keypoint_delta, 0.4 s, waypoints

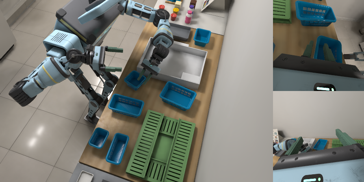R -63 862 775, 100 7 -2, -2 -2 -100, 110. L 54 1178 893, -53 62 -57, -78 -11 61, 34. Base. Camera 1258, 1 82 57, 100 -2 0

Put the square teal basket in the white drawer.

L500518500507500494492498507
